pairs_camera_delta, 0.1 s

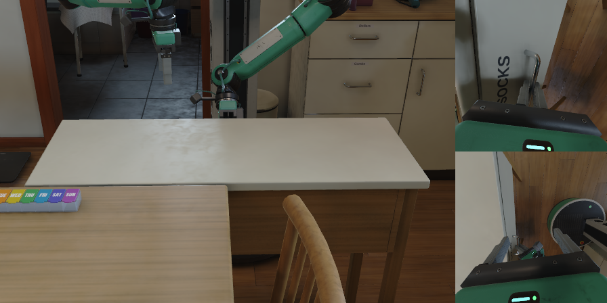R -167 -211 1399, 0 88 48, -23 -47 85, 96. L 2 -9 1444, 3 96 -28, -4 28 96, 10. Base. Camera 1377, 1 -88 -48

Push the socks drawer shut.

R: position x=+0 y=+1 z=+0 rotation rx=+0.0 ry=+0.0 rz=+0.1 | L: position x=+2 y=+1 z=-5 rotation rx=-1.0 ry=+0.0 rz=+0.1 grip=+22 | base forward=+0 left=+0 turn_left=+0.0
